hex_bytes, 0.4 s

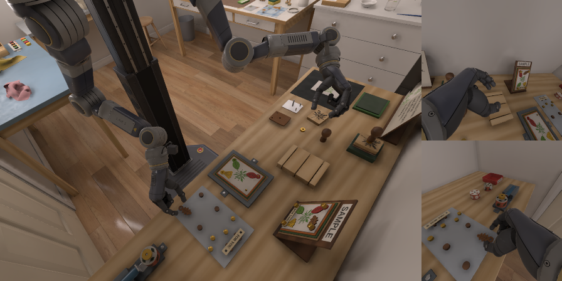R -177 643 261, 50 82 -28, -48 0 -88, 19, tips 15 23 124, 15 70 125, 6 44 74, -10 41 66, -22 39 59. L 301 484 486, -55 60 -58, -72 0 69, 40, tips 15 -20 124, 24 -74 126, 7 -75 126, -10 -40 66, -22 -39 60. Base. Camera 1484, -9 77 63, 99 11 0

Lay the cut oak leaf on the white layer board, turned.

8027E8809800800800D01800800800800800800800800800800800800800800800800800800800800800958800800800800800800800800800800800800800800800800800800
